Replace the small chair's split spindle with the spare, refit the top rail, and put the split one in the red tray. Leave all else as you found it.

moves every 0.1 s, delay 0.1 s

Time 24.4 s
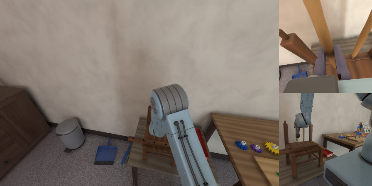C534 R537646397518534592598500481015e524554318

R502503510
R504506520
R504510520
R503512514
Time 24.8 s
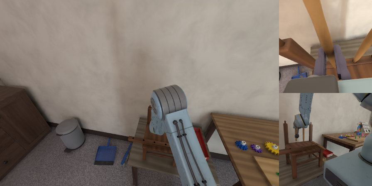C534 R538649404518534592598500481015e525558321

R501513507
R500513502
R500512499
R500511500
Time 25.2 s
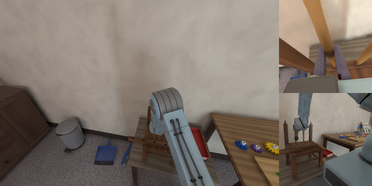C534 R538654405518534592598500481015e524562325

R500508500
hold
hold
hold
R500511500
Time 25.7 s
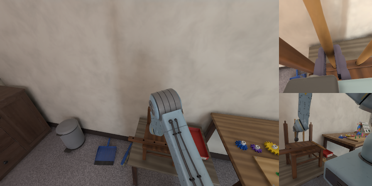C534 R538655406518534592598500481015e524563326

R499517500
R499520500
R499517500
R500512500
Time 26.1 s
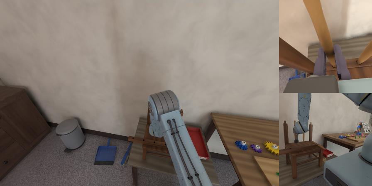C534 R538660406518533592598500481015e523568329

R500509499
hold
hold
R499505500498500501525
